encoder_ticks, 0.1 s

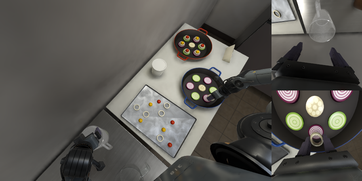R joints 42 95 -114 91 -18 2 -84, 118 -635 1065, 0 0 -100, -15 -99 0, 42. L joints -19 -9 -7 144 -48 -105 46, 335 143 1291, 42 0 -91, 0 100 0, 94. Torso joints 786. Base. Head -35 69. Camera 206 -32 1893, 30 -21 -93, -57 -82 0
2531,3124,747,3087,1843,2071,1092,42,1832,1946,1966,3684,1498,848,2575,94,786,0,0,2048,1649,2828

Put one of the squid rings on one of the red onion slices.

2518,3077,737,3044,1867,2079,1110,41,1831,1946,1965,3684,1498,848,2576,94,786,0,0,2048,1650,2828
